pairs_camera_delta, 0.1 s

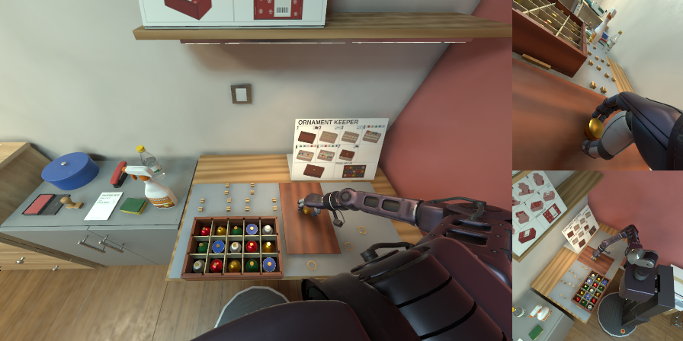R 214 172 717, -4 62 78, -87 -41 28, 38, tips 13 14 104, 20 65 105, 5 64 105, -8 34 56, -18 33 50. Base. Head -20 50. Camera 704, 0 -64 -77

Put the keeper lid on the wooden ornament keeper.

position x=+0 y=+0 z=+0 grip=-9 thumb thumb_x=+0 thumb_y=+5 thumb_z=+0 index index_x=+0 index_y=-5 index_z=+0 middle middle_x=+0 middle_y=-4 middle_z=+0 ring ring_x=+0 ring_y=-1 ring_z=-1 little little_x=+0 little_y=+0 little_z=+0 | base forward=+0 left=+0 turn_left=+0.0
